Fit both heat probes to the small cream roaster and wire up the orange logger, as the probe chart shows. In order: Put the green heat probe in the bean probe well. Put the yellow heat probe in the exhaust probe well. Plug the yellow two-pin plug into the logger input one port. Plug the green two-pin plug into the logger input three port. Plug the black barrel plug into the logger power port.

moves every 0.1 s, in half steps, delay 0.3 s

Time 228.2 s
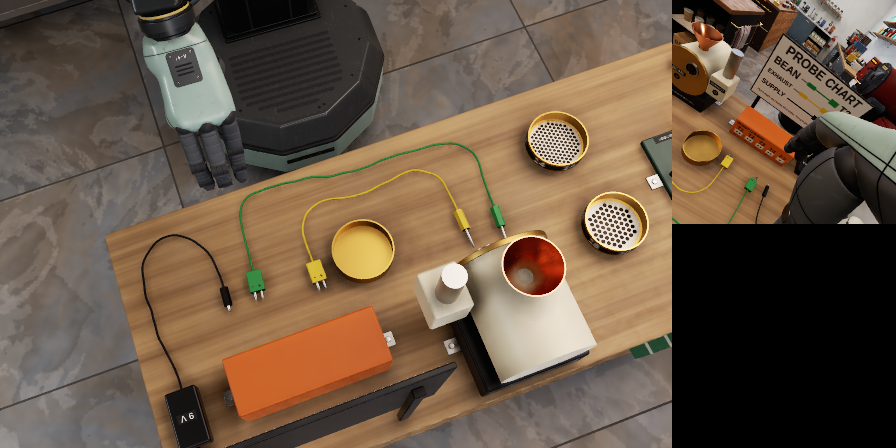C570 R456722363500600500530500405115t519487648i527625649m505626650r484626645e447730445

hold
Rm500498500
Ri497500500m500477498r500488501
Ri495500500m501448482r500451492
Ri493500499m502436455r502430465
Rm502454450r503441438
Rm502480465r504473445
Rm501496486
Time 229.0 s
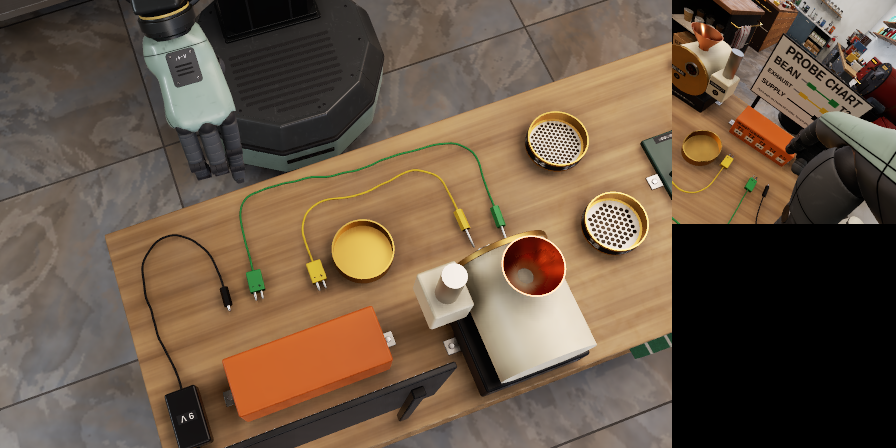C570 R456722363500600500530500405099t519487648i523624649m506585640r483591643e447730445

Rm500498492r500500491
Rm500500494
B504500500
B514500500
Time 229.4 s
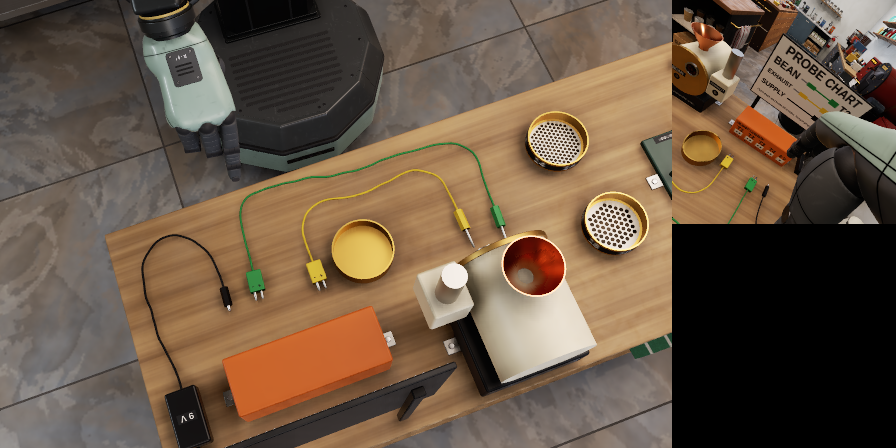C570 R456722363500600500530500405081t520487647i520621650m508553595r487549581e447730445

B527500500
B538500500
B547500500
B551500499
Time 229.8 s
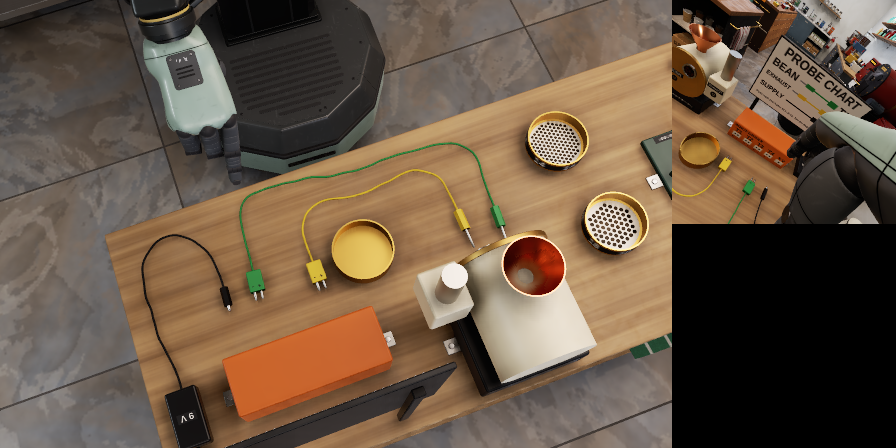C570 R456721360500600499530499405081t520487647i520621650m508553590r487548580e448730442

B551500499
B547500499
B539500500
B528500500
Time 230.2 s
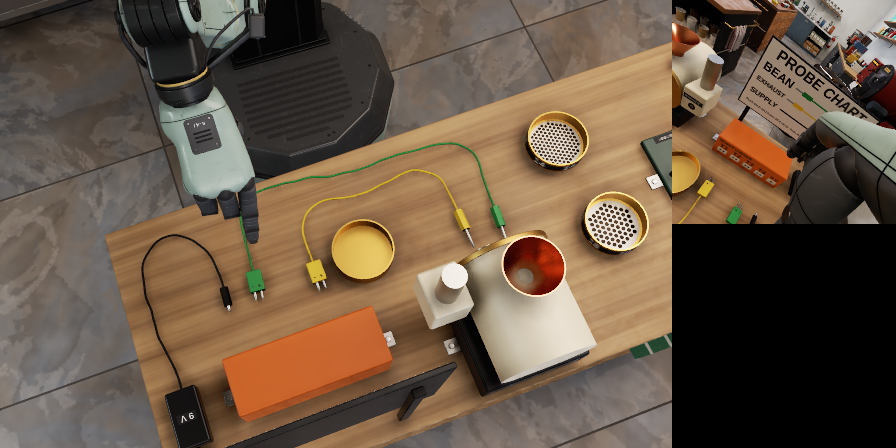C570 R463722338500600500530500405081t520487647i520621650m508553590r487548580e454730424

B516500500
hold
hold
hold
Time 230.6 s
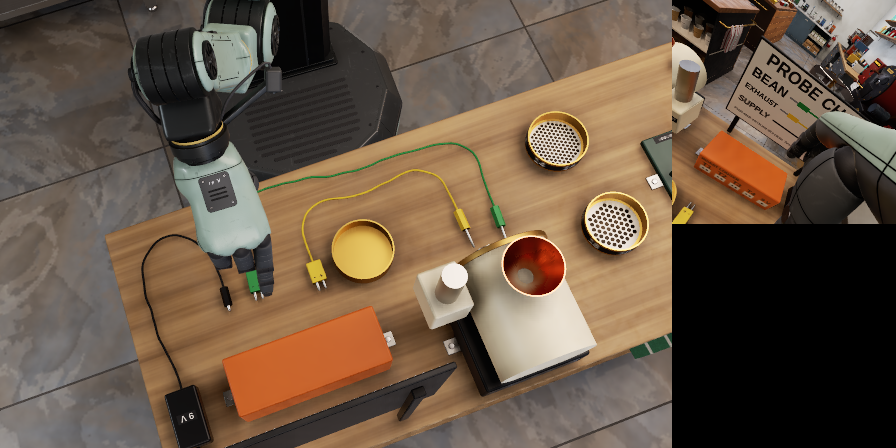C570 R468722323500600501530501405081t520487647i520621650m508553590r487548580e459730406

hold
hold
hold
hold
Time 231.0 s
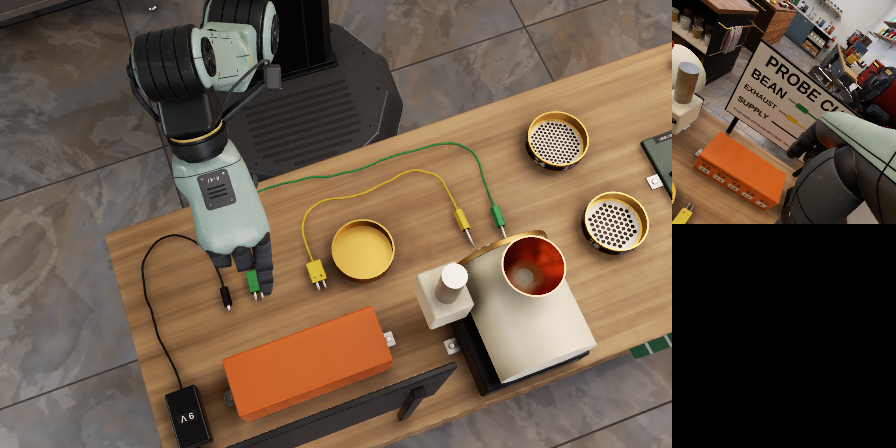C570 R467721324500600500530500405081t520487647i520621650m508553590r487548580e459730406

hold
hold
hold
R525518510499512498500t500503501i500497500
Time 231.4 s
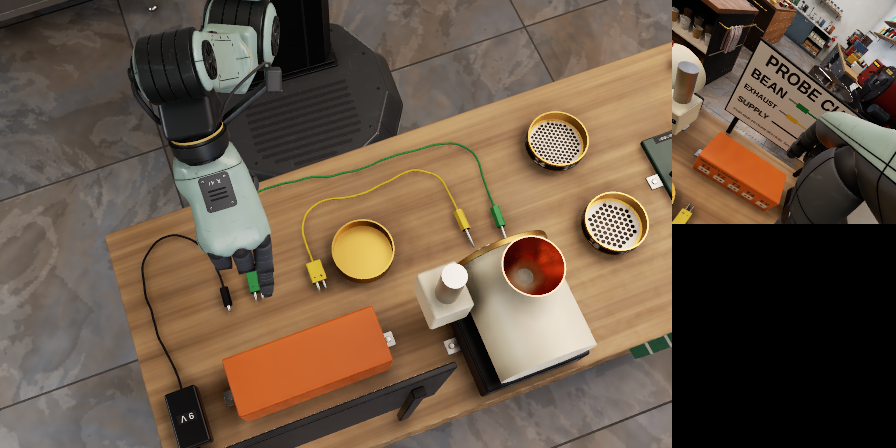C570 R467722324500600500530500405081t520487647i520621650m508553590r487548580e459730406

R552536523499526494500t500507501i500494500
R570550532498534492500t500510501i500492500
R578554535498538492500t500510500i500494499
R579558537498540492500t500510500i500493499
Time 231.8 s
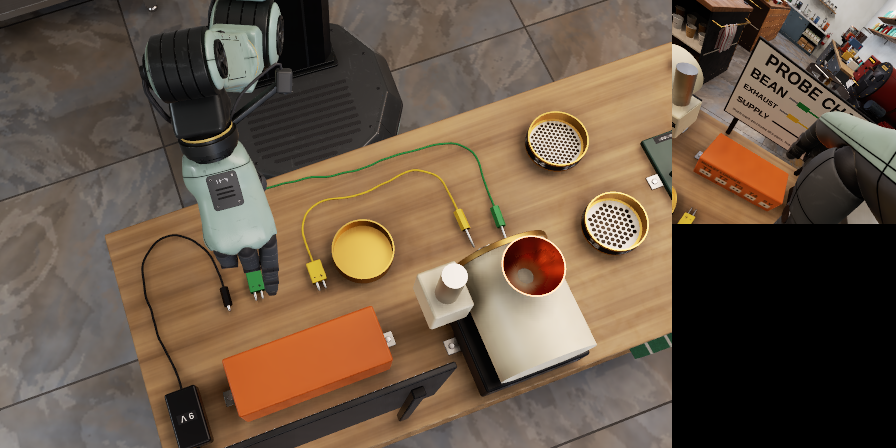C570 R471724325502600500523499403077t520488648i520617651m508553590r487548580e461732407

R579558537498542492500t500510500i500492500
R579558537500542491500t500510500i500490496
R580556536500540491500t500510496i500489490
R580558536498540492500t500511489i501490485
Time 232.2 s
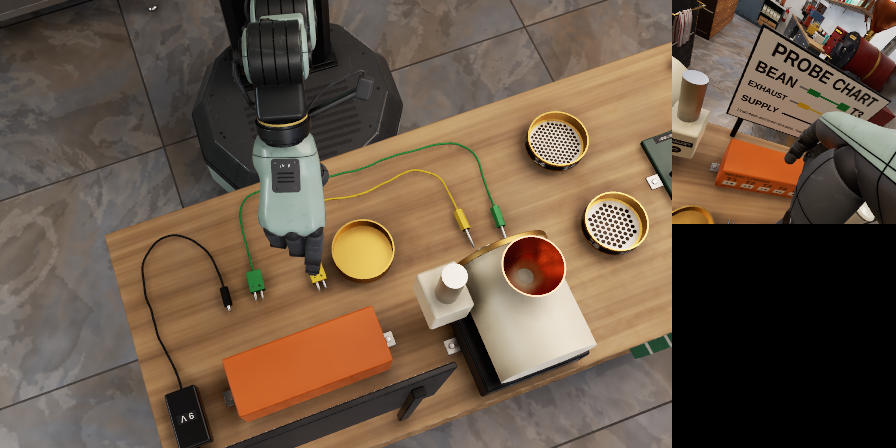C570 R488737333508600497493497400059t520502649i520607650m508553590r487548580e473744420

R580558536498540492500t501510484i502491485
R580556536498540492500t501507485i502492490
R580556536498540492500t502507490i502491496
R579558537498540492500t501508495i501492499
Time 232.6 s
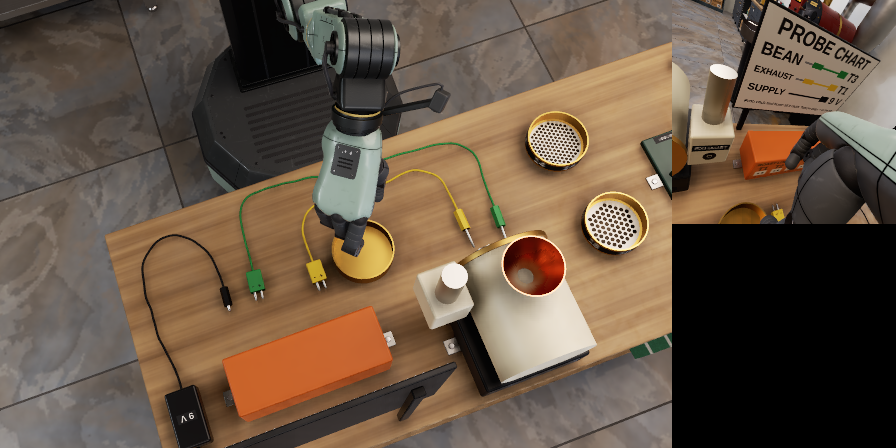C570 R506749340513599492462498408037t520517642i521592637m508553590r487548580e484751433

R579558537496540493500t501510498
R580556536495540494500t499500500i500499499
R583556537495540494500t500503499i501494498m500500497r500500497
R581556538493540495500t500499500i500499500m500499500r499500500
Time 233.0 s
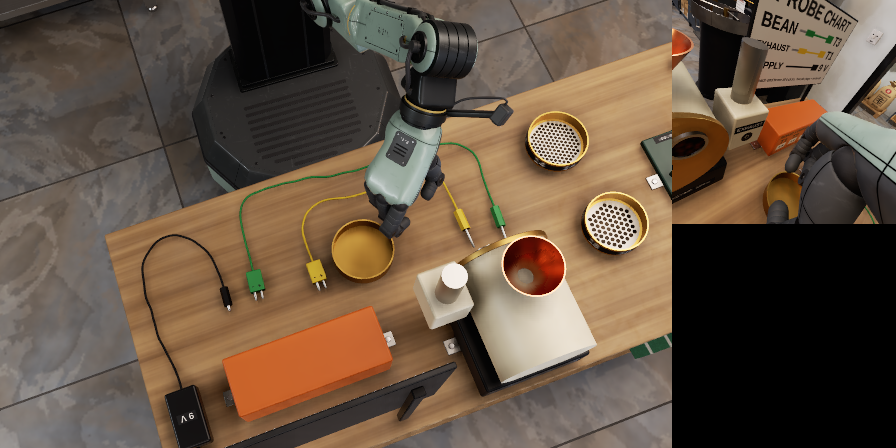C570 R524762348516598485435499424022t522526629i523582630m508553590r487548580e492754442

R581556538493540495500t501504500i500500501m500500501r500500501
R581558538493540495500t501502499i500499500m500500501r500500501
R577556533493538495500t501507498i501494498m500500497r500500497
R563550527496530496500t500501500i500501500m500500501r500500501
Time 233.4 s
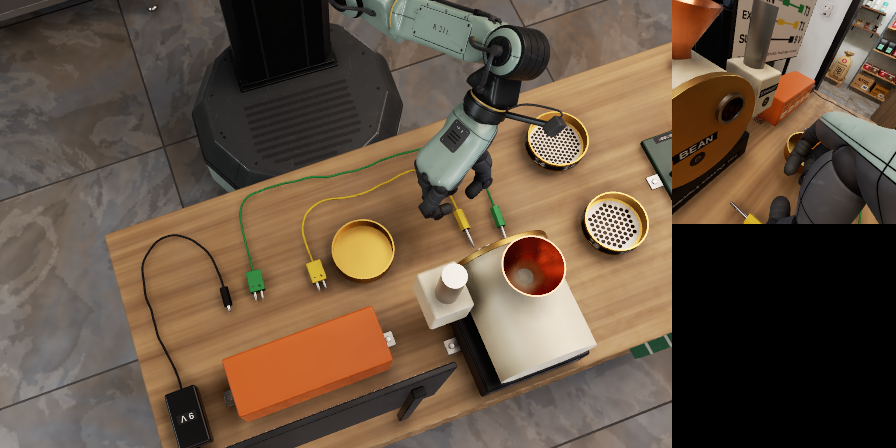C570 R543775356513596475414498448017t522529628i523579630m508552588r486548579e501753447

R544540521497522495500m500500501r500500501
R521522512
hold
hold
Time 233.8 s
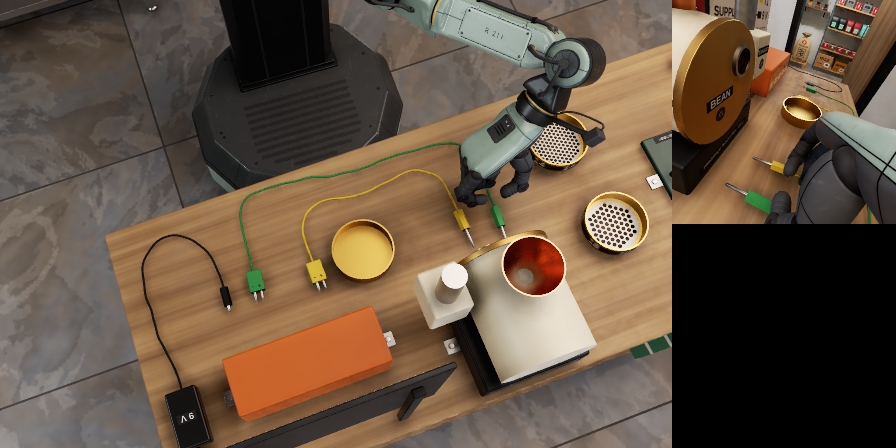C570 R558787363508594467404499472012t523533628i524577629m508552589r486548579e514747447

R499500498500500500500
R500500500
hold
R501502497
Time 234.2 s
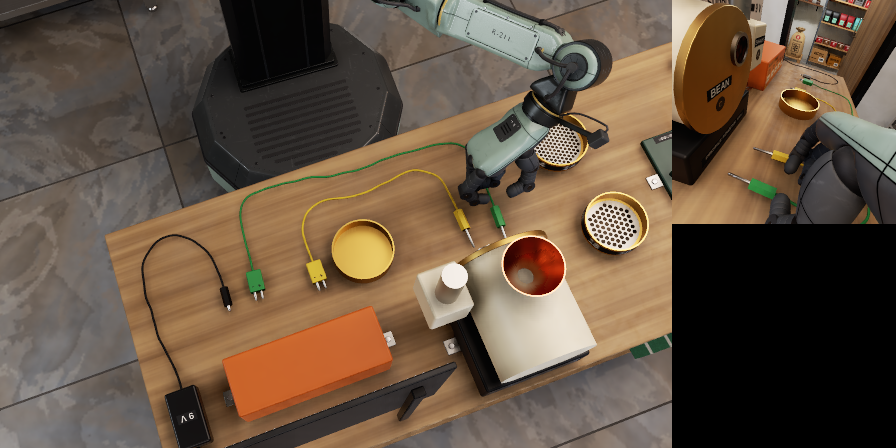C570 R559788363508594467403500475015t522532628i523580630m508552589r486548580e516746446

R504518487
R509534478502498499500
R507538483
R503532492
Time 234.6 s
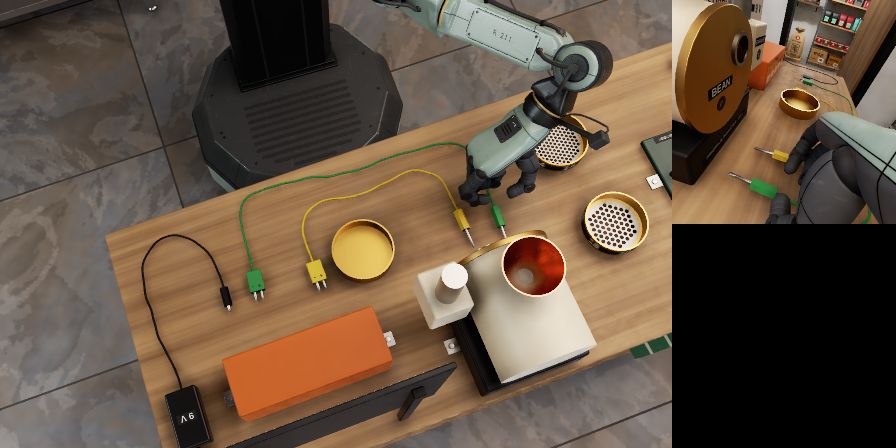C570 R560789363508594467403500475015t522532628i523580630m508552589r486548580e516746446

R499516498
hold
hold
hold
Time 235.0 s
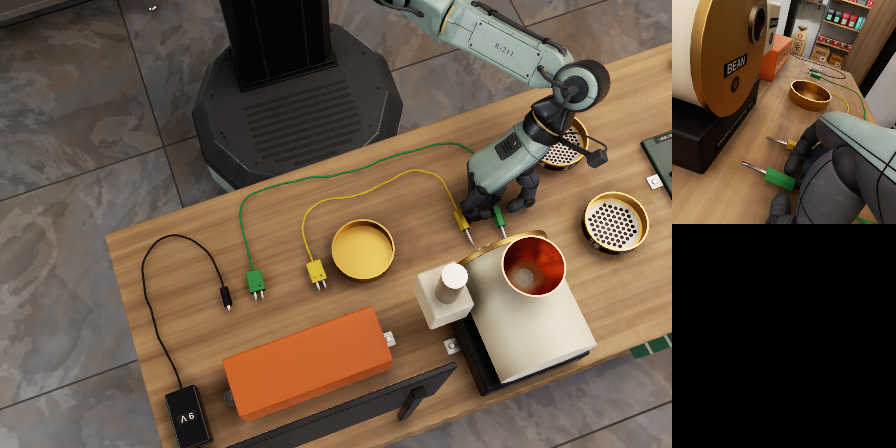C570 R561797360509594468403500475015t522532628i523580630m508552589r486548580e517744444

Rt500501500i500499500
Rt500505500i500496500
R501500502
Ri501496500
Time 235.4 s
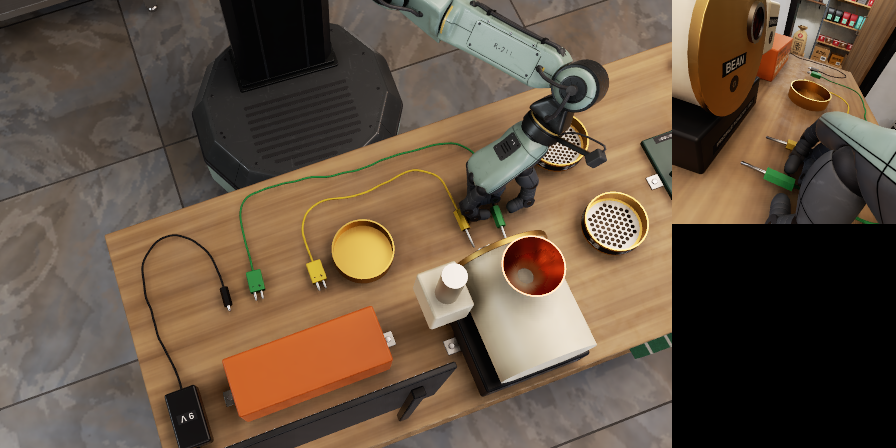C570 R561797360509594467403500474015t522532628i523580630m508552589r486548580e517744444

R500500500t500502500i501496500
Ri501496500
Rt500502500i500496500
Rt500502500i500496500
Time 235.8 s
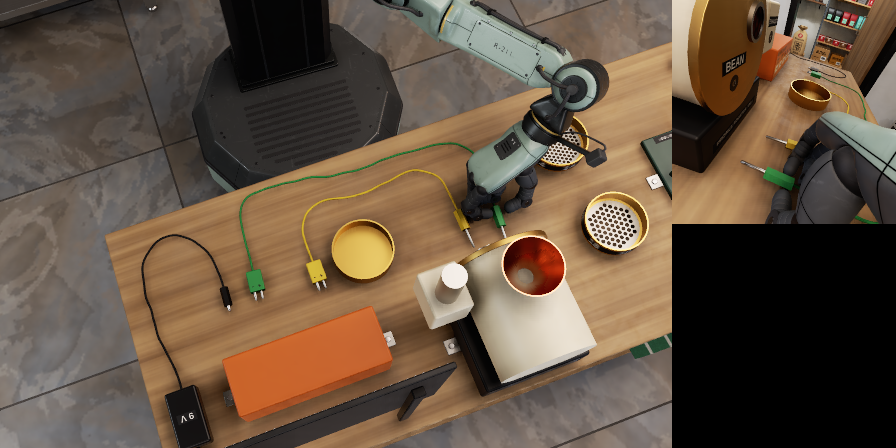C570 R561797360509594467403500474008t522537628i524576630m508552589r486548580e517744444

Rt500503500i500496500
Rt500503500i501495500
Rt500499500i500499500
Rt500503498i500497498m500500499r500500499
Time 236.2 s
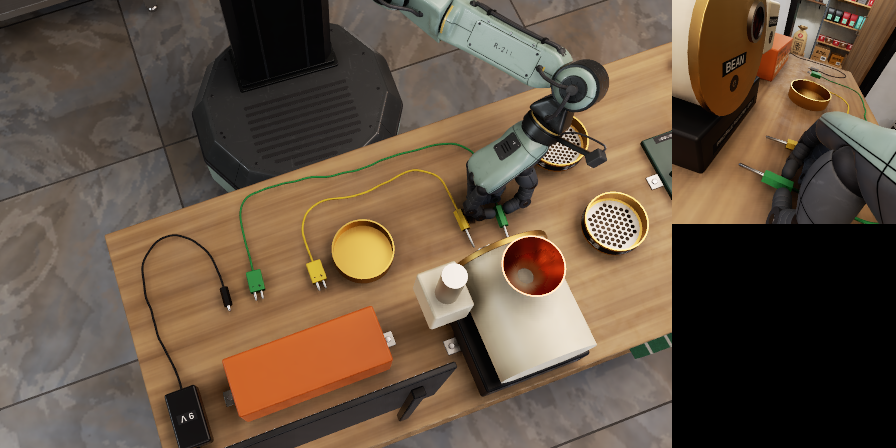C570 R561797360509594467403500474004t523539628i524571630m508552589r486548580e517744444

Rt501507496i501494496m500500496r500500496
Rt501510495i502492495
R500496500t501505498i501496498m500500496r500500496
R495474498498498501500t501506498i501494498m500500496r500500497
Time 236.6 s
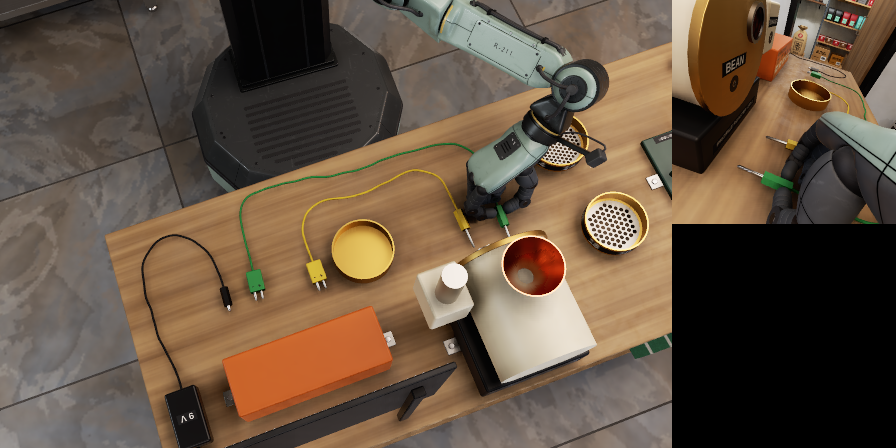C570 R561797360509594467403500474002t522539628i524569630m508552589r486548579e517744444

R487448496498496501500t501507498i501493498m500500496r500500497
R471428490503494501500t501508497i501493497m500500496r500501497
R457420486505492502500t500509496i501491496m500500496r500501497
R456432484506490504500t500510496r500501497
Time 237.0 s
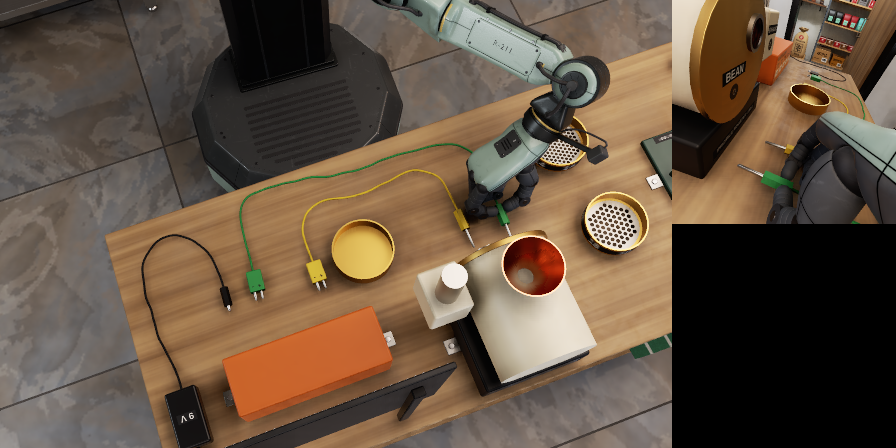C570 R560793360509594467404500473000t523541628i525568630m508552583r486549574e517744444

R463452485509492504500i502490495m500501497r500501497
R479474490
Rt501509496i502491495m500501498r500501498
Rt501508497i501492496r500502498
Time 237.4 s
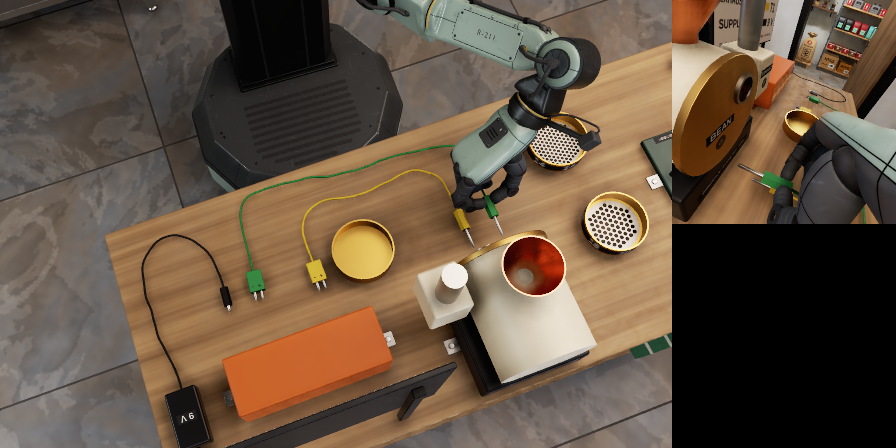C570 R552777357510595472406500467000t522541628i524568631m508552579r486550570e512746443

Rt500504498i500495498m500501498
hold
hold
R508500480497500499500t501505498
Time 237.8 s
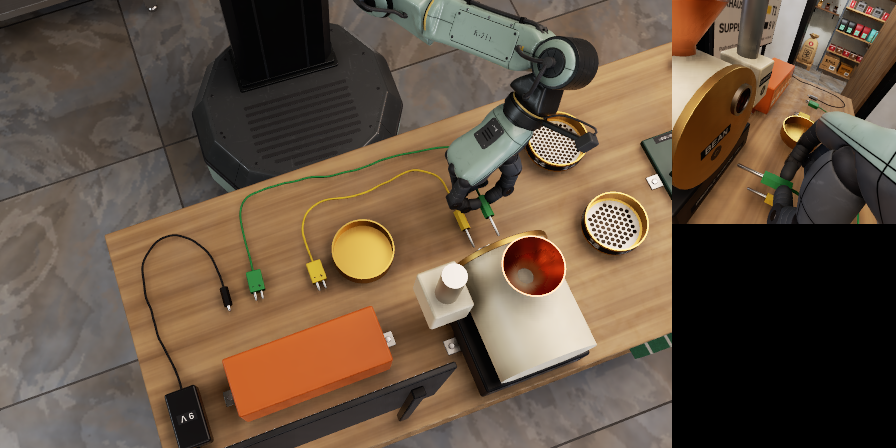C570 R550775356509596473406500466000t522541629i525568631m508554576r486552567e512746442

R514500462497502499500
R513498464i501495497m500500501
R509500473t501507497i501494496
R506500477499500498500
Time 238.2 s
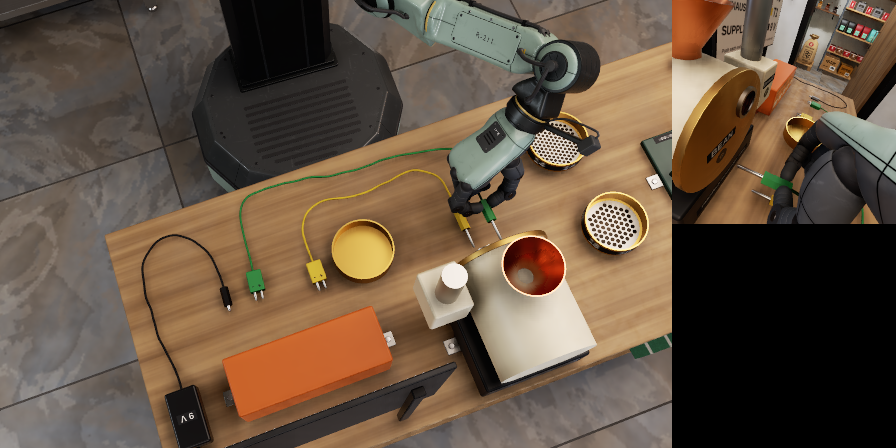C570 R551775353509596472406500467001t522541629i524568631m508554575r486552567e513745441

R507498479
R506496486
Ri501493497
Rt501508497i502492496
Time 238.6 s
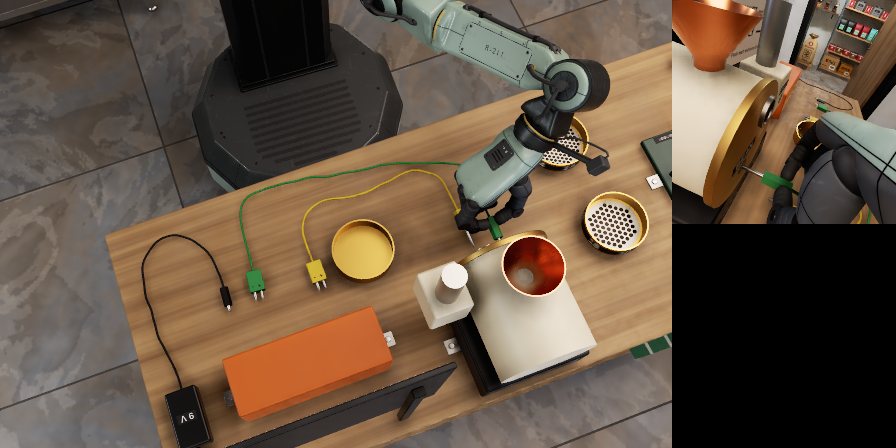C570 R553775347510596472405500467001t523541629i524568631m508554576r486552567e515741436

Rt501509496i502491495
Rt501507497i501493496
R502500499t500502499i500497499
Rt500499500i500501500
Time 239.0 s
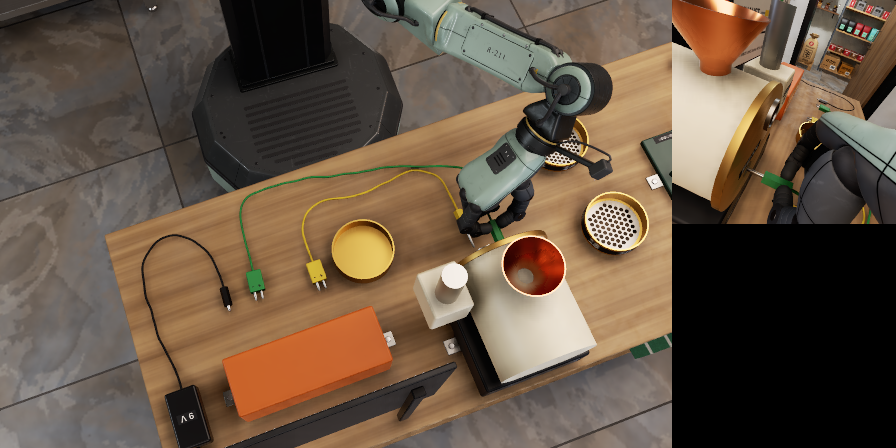C570 R554775346510596472405500467001t522542629i525568631m508555576r486552567e516740435

hold
R499500503t500498500i500501500
R493506521495504498500i500501500
R489512537492506497500t500496500i499503500
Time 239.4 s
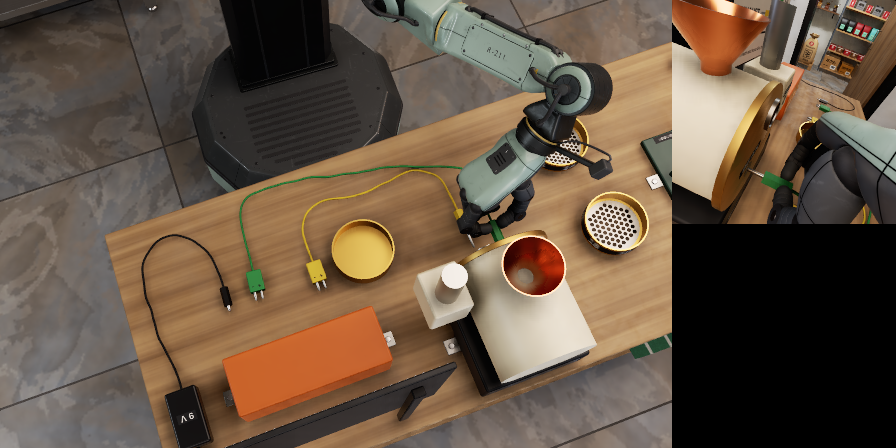C570 R554775346510595472406500467002t522541629i524569631m508555576r486552567e516740435

R492508529495504498500t500495500i499507499m500499504r500498504
Rt500496500m500498508r500498506
R499502498t500499500m500498509r500499506
Ri500501500m500499508r500499507
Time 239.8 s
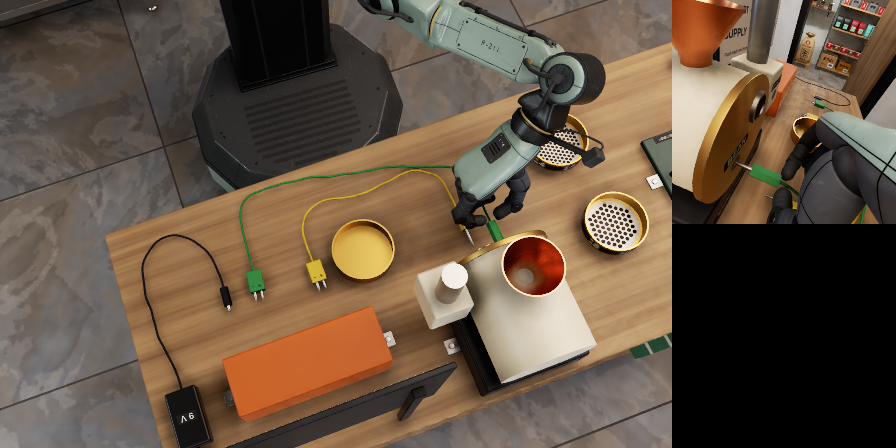C570 R553777351510594468405500470006t522538629i524572631m508554576r486552567e514743439

Rm500500505r500499506
Rr500498505
Rt500503500i500497500m500500502r500499503
Rt500504500i500495500m500500502
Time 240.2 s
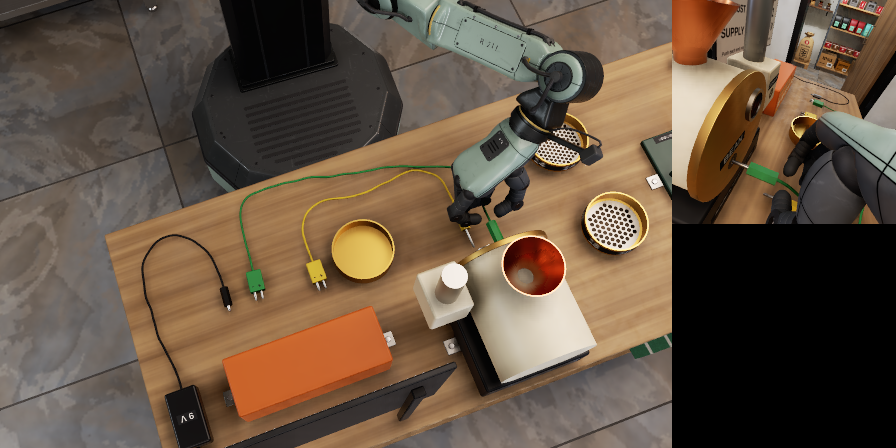C570 R552777351510594468405500470009t522536629i523577630m508552587r487550576e514744440

R500500500t500504500
Ri501495500
Ri501495500
Rt500502500i501495500
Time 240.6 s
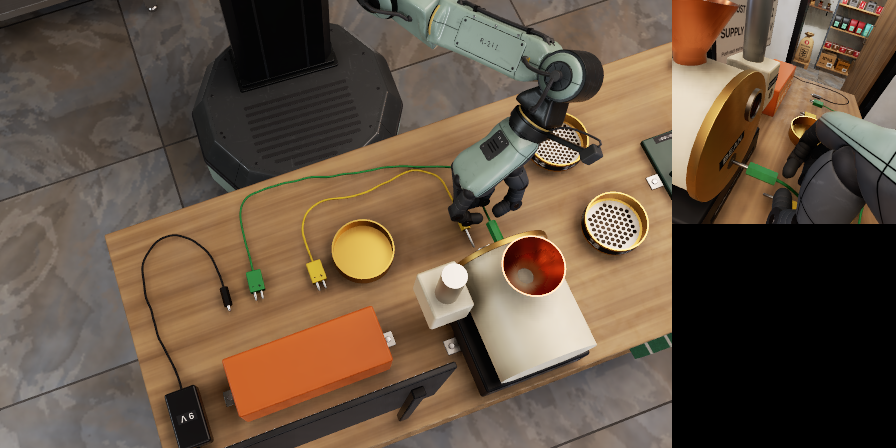C570 R552777351510594468405500470005t522539629i524573631m508552589r487548580e514744440

Rt500503500i500495500
Rt500504500i500495500
Rt500504500i500495500
Rt500504500i501495499
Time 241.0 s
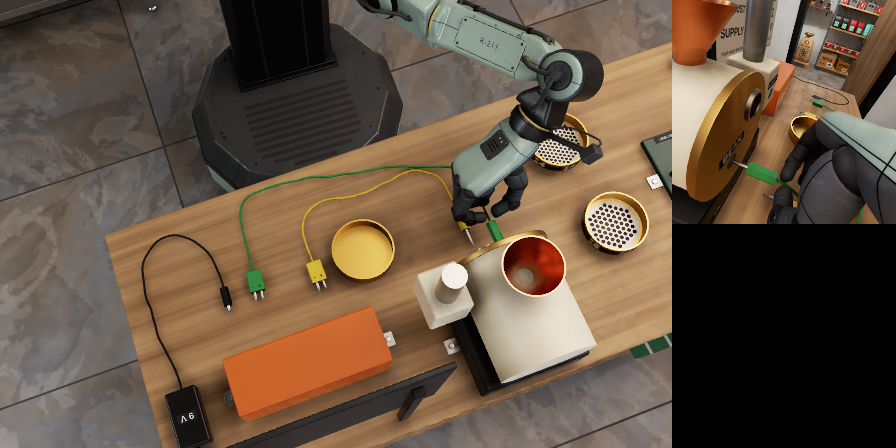C570 R552777351510594468405500470000t522541629i525568631m508552590r487548580e514744440

R503500492t500504500i501495499
R508500480t500505500
R511500472t500505499i500499499
R512500470t500503498i500497498
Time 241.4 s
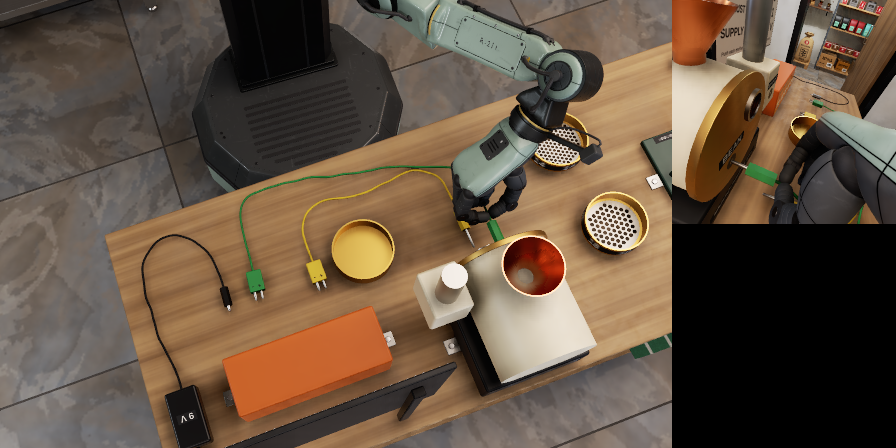C570 R552777351510594468405500470000t522545629i525563631m508552590r487548580e514744440

R511500472t501506496i501493496m500500497r500500498
R511498477t502509494i502489494m500499496r500500496
R507500483t502511494i503488493
Rm500500496r500500496
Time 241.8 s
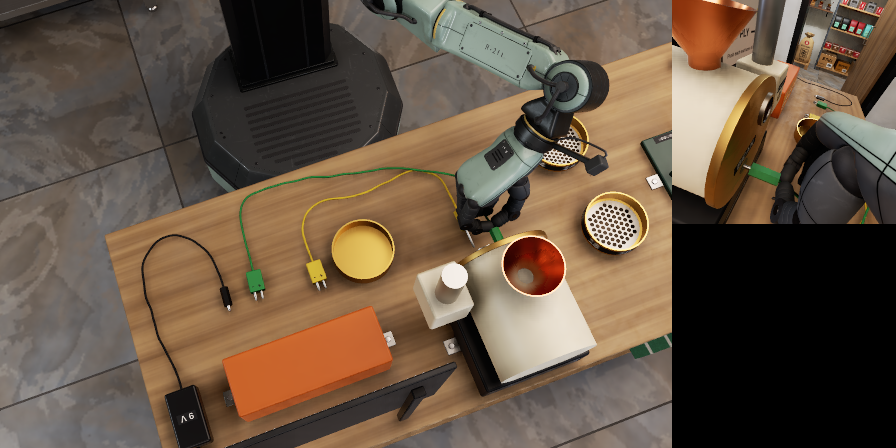C570 R554777346510594468405500470000t522547629i525564631m508552589r487548579e516740436

Rm500500496r500500497
Rm500500496r500500497
Rm500500496r500501497
R504500494t502508495i502491495m500500498r500500498
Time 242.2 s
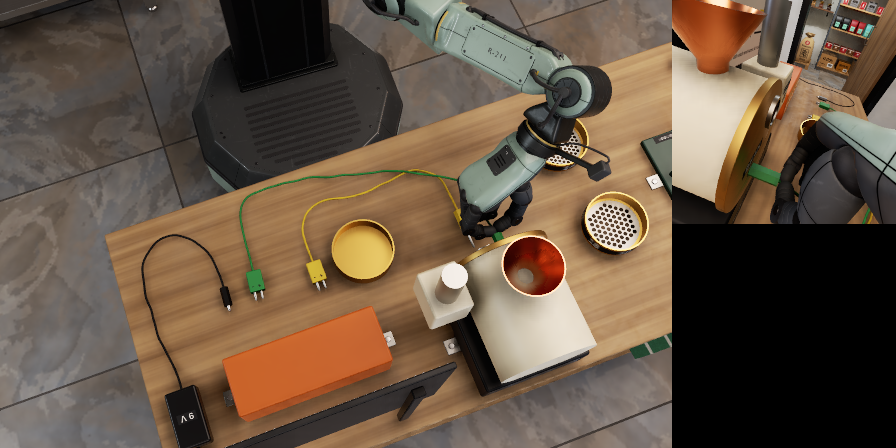C570 R554777345510594468405500470000t522547629i525563631m508552585r487548575e516739435

R502498499t501499498i500501498m500500503r500500502
R501498502t500489500i498513500m500500506r500499507
R500500500t500485502i498515500
R496488506500498500500t500486503i498516501r500500505
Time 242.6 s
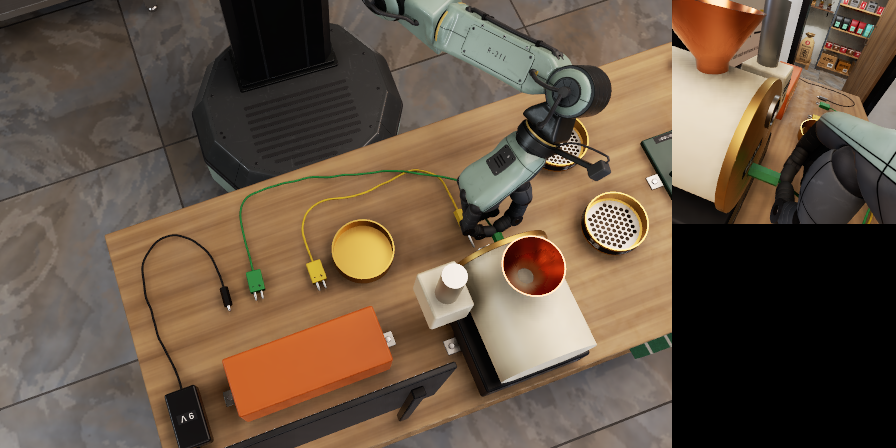C570 R554777345510594468405500470000t522547629i525563631m508552581r487549572e516740436

R491462513500496500500t500493500i499507500m500500503
R470458515500494500500t500499499m500501503
R439478508498494501500
R421510508498496501500
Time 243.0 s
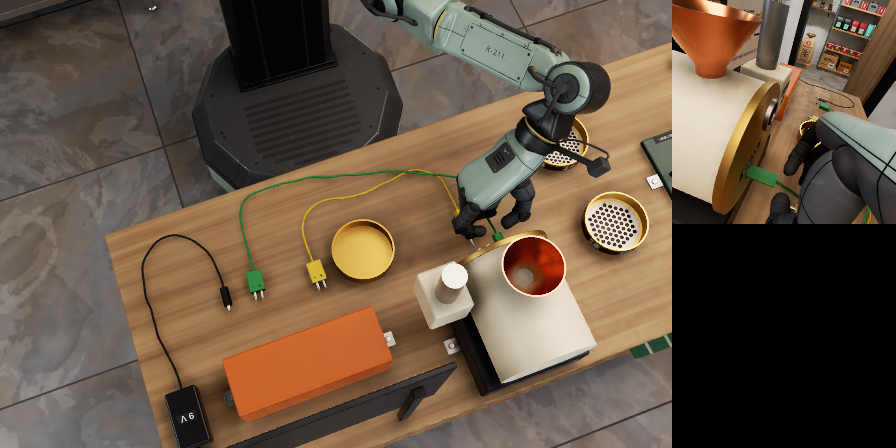C570 R554774346511594468405500469015t522532630i523580631m508552586r487548579e516741436

R425538515500498500500
R441558525
R460570531501500502500
R474570529
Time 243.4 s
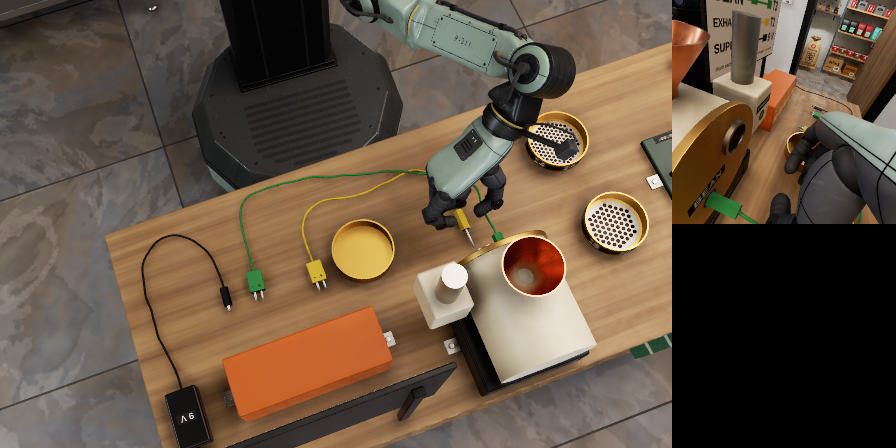C570 R541772349512594467406500465015t522533629i523581631m508553589r487548579e508747440

R481558521
R488536512
R496514504
hold
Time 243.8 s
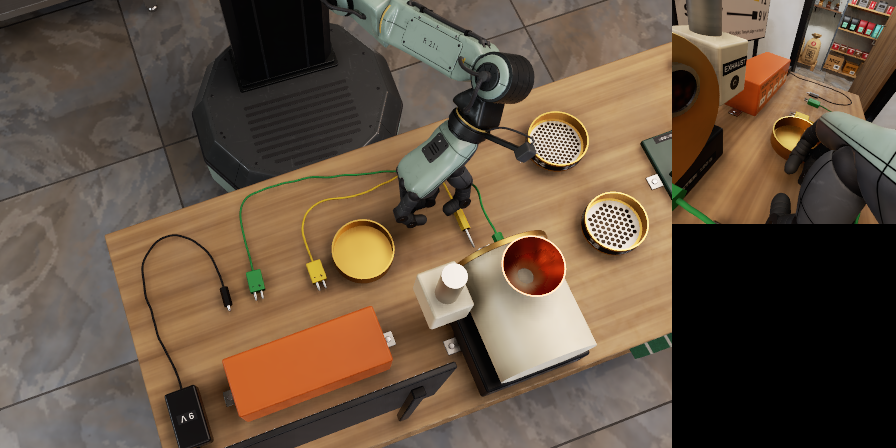C570 R532787355512594468406500465015t522533629i523581631m508553589r487548580e498755449

hold
R520508499
R538514499500502500500
R547512504
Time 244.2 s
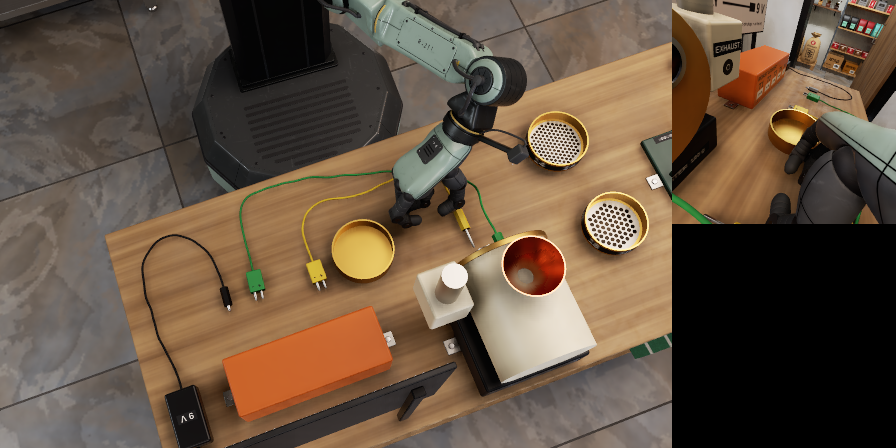C570 R531790356512594468406500465015t522533629i523581631m508553589r487548580e496756451

R545506509500502500500
R538508513
R529512510
R517518507
